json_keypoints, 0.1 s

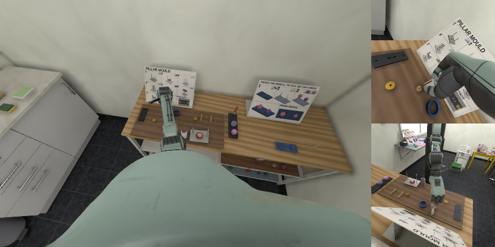R 781 40 132, -2 -3 -100, 98 17 -3, 15, tips 20 32 149, 21 80 150, 8 52 90, -13 49 79. Camera 97 -13 943, 51 -10 -86, -19 -98 0
{"arm": {"points": [783.8, 42.7, 251.9, 763.5, 36.5, 132.4, 798.3, 42.7, 131.4], "thumb": [19.6, 31.8, 148.8], "index": [20.5, 80.4, 150.0], "middle": [8.0, 52.2, 89.9], "ring": [-13.3, 48.6, 79.4]}}

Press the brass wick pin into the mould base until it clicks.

{"arm": {"points": [784.2, 43.7, 244.7, 763.6, 37.5, 125.3, 798.7, 43.6, 124.3], "thumb": [19.5, 32.0, 148.7], "index": [20.4, 80.5, 150.0], "middle": [7.7, 52.4, 90.4], "ring": [-13.3, 48.5, 79.0]}}
